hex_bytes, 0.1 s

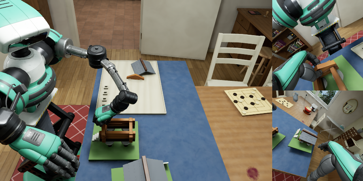R -204 514 309, 0 100 0, 99 0 -13, 96, tips 15 -12 123, 21 106 124, 4 106 125, -13 107 122, -28 104 102. L -132 768 668, -5 100 8, 100 5 6, 11, tips 15 -34 125, 24 -59 126, 6 -60 125, -10 -43 56, -22 -42 51. Base. Camera 915, 2 64 76, 100 -3 0

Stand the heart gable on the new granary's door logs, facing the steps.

8008008008008008000008008008008008008008008008008008008008008008007FB7FF81F800800800FFF800800800800800800800800800800800800800800800800800800
